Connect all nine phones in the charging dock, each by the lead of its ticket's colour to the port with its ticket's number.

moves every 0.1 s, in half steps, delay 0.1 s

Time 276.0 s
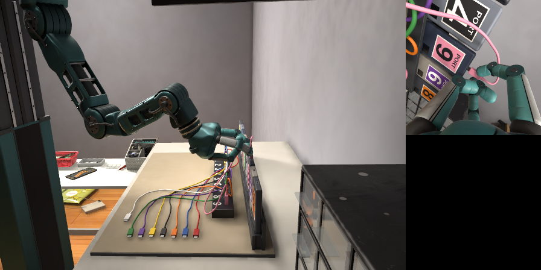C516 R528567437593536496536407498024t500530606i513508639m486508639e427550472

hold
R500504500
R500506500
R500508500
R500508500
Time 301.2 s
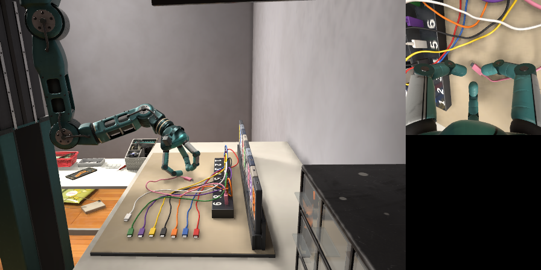C516 R485599487537589474426545550031t500478636i521512636m478512636e387565496

R500524500t500501500i498499500m502499500
R500518500t500503498i493496496m506496497
R500514500t500508495i486492491m513492492
R500510500t500501500i498499500m502499500
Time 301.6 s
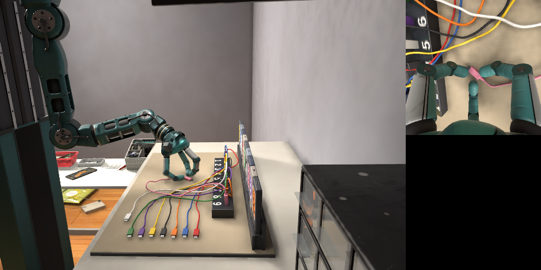C516 R485604486537589474426545550023t500481635i517510635m482510635e386565496

Rt500495503i505503504m497502504
Ri505503504m496502504
Rm496502503
Ri503502502m496502503
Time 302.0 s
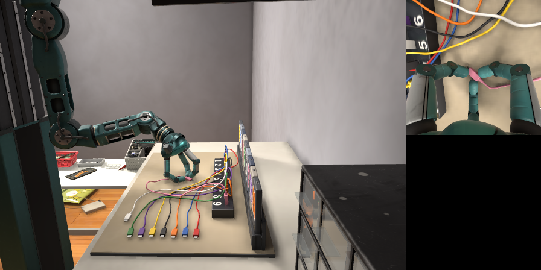C516 R485605486537589474426545550021t500480636i516509635m484509635e386565496

Rt500502500i502501502m498501502
Rt500506500i497498501m503498501
hold
Rt500505500i496498500m504498500
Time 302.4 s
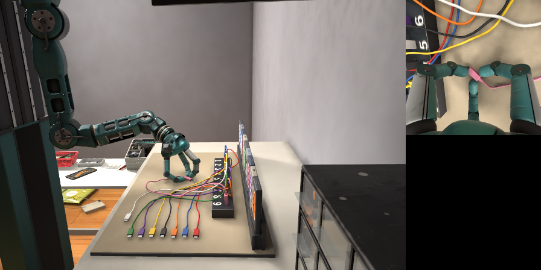C516 R485605487537589474426545550019t500483636i516509636m484509637e386565496

Rt500504500i496497500m504497500
Rt500504500i498499500m504498500
Rt500501498i496498497m504498497
R500504498t500506494i488493490m512493490
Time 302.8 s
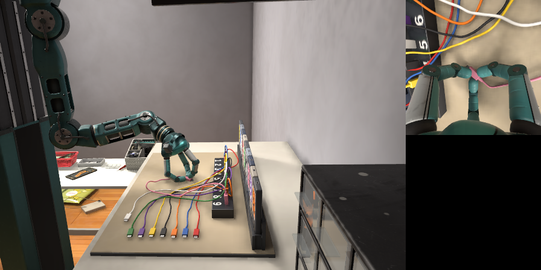C516 R485604487538589474426545550012t500488636i514508637m487508637e386565496

Rt500512489i480488481m520488481
Rt500515487i475486475m524486475
R500502498500500500500t500510493m525486475
Rt500503500i475486476
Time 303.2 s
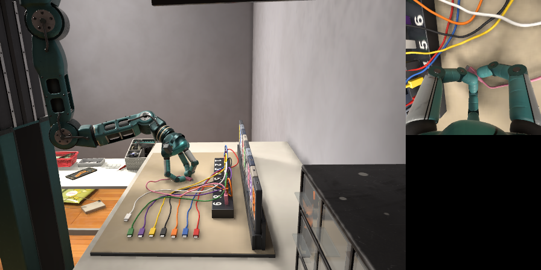C516 R485605487538589474426545550005t500501624i514508636m487508636e386565496

Rt500497505i477486478m523487478
Rt500495505i479488481m521488481
Rt500487511i495497500m504498500
Ri494497500m505497500
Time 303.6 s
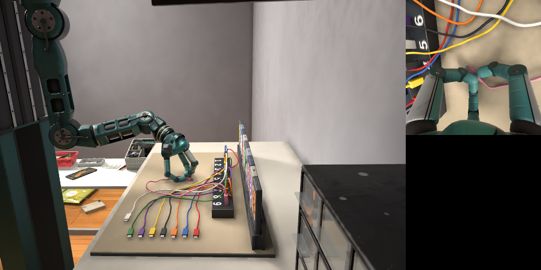C516 R485605487538589475426545550005t500499628i514508636m487508637e386565496

Ri493496499m506497499
Rm507496498
Rt500499502i492496497
Rt500511507
Rt500516499
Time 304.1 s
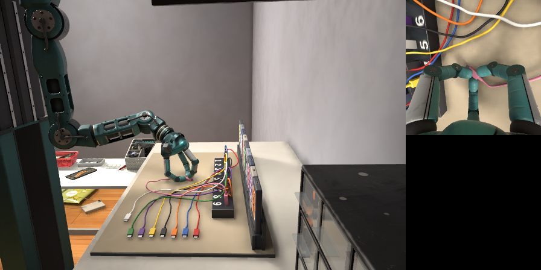C516 R485604487538589475426546550011t500489637i513508639m487508639e386565496

Rt500522486
Rt500524482
Rt500522480
Rt500518478
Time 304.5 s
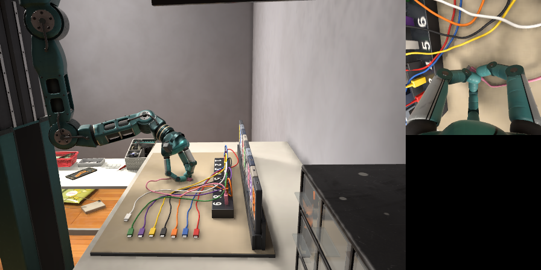C516 R485604486538589474426546550011t500511629i513508640m487508640e386565496

R498508500t500514480
Rt500507488m507496496
Rt500502497
hold
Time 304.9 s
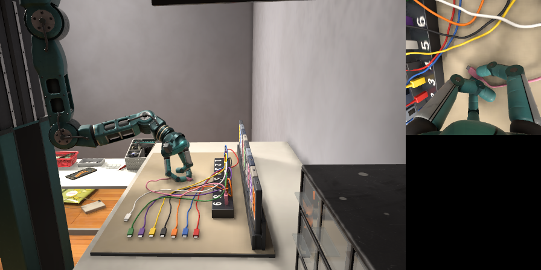C516 R485604486538589474426546550023t500530606i513508640m487508640e386565496

hold
R500504500i495497497m505497497
R500500500t500500499i498499499m502499499
R500498500500502500500i501500500m499500500
